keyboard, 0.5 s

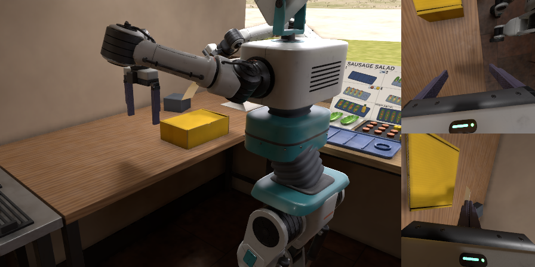R -7 316 1479, -53 73 43, -55 -68 48, 0. L -197 363 1122, 0 100 0, 73 0 -69, 128. Base. Camera 550, 0 36 93, 100 0 0

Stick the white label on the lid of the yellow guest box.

R> d5 f24 s53 k1 e3 l2 x1
